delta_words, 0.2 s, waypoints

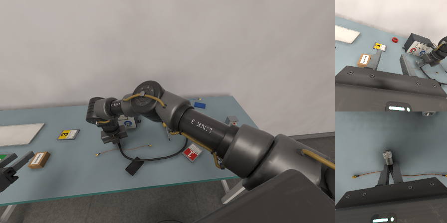R -260 602 386, -2 100 4, 92 0 39, 12. L -516 424 222, -5 32 95, 99 -8 8, 52. Base. Head -22 43. Camera 618, 0 68 73, 100 0 0

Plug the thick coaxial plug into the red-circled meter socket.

R away 1 tipaway 0 open 24 L right 18 down 10 away 43 tipnear 7 cw 5 tipright 7 close 3 B500500500
